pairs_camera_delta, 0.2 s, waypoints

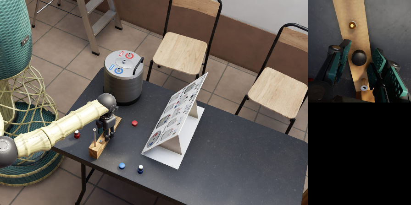R -234 149 1806, -10 64 77, 64 63 -43, 42. Camera 1535, 10 -64 -76

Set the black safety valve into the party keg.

position x=+0 y=+0 z=+0 rotation rx=+0.0 ry=+0.3 rz=+0.2 grip=-40
